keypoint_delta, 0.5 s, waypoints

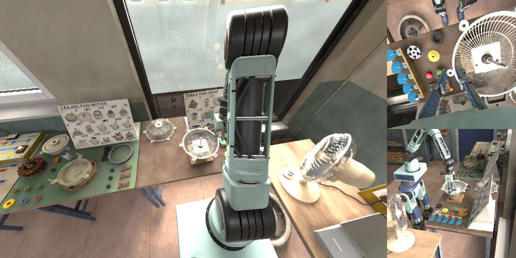R 159 635 481, 1 100 0, -98 1 -19, 27. Base. Camera 789, 0 75 66, 100 0 0

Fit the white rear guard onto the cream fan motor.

R500501500517499502486500496 B500500500
